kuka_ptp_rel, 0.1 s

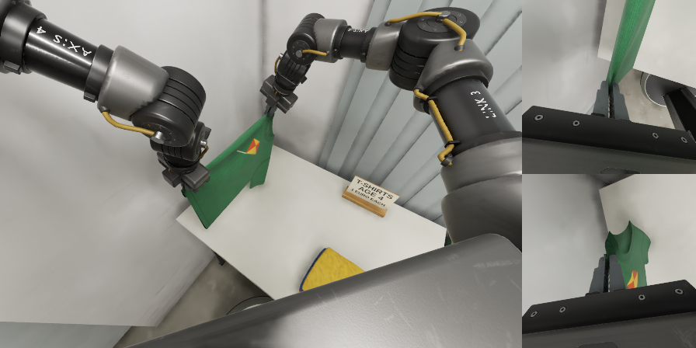R joints 101 26 -108 73 -57 5 11, 713 -206 343, 36 20 -91, -70 -59 -41, 4. L joints 123 -3 -124 118 -61 7 -27, 466 91 344, 24 20 -95, -73 -61 -31, 4. Torso joints 868. Base. Head -15 52. Camera 123 -19 777, 59 -16 -79, -26 -97 0

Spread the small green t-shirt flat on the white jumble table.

R: PTP_REL {A1 -0.35, A2 0.14, A3 1.12, A4 1.15, A5 1.62, A6 -1.68, A7 0.94}
R: GRIP(0.0)
L: PTP_REL {A1 0.79, A2 0.41, A3 -0.65, A4 0.92, A5 -1.00, A6 -0.88, A7 -0.06}
L: GRIP(0.0)
